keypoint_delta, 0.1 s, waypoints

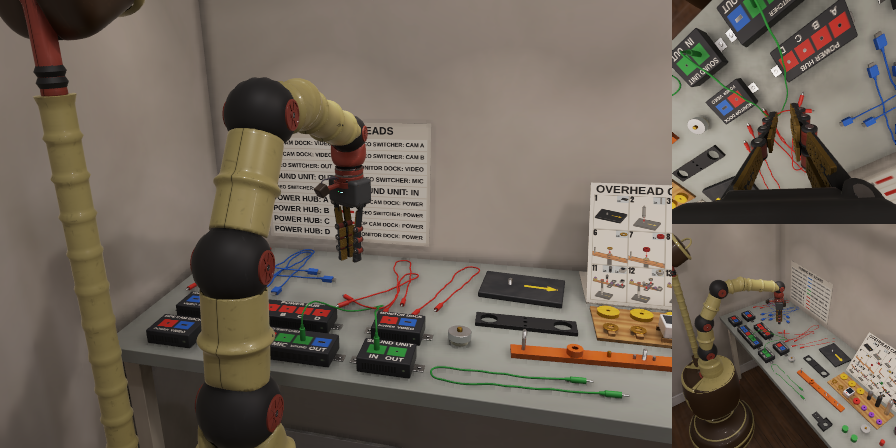R 17 504 1246, 0 100 0, -67 0 74, 21. Base. Camera 1489, -1 33 94, 100 4 0

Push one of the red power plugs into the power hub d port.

R494535554495501497504501504 B500501500
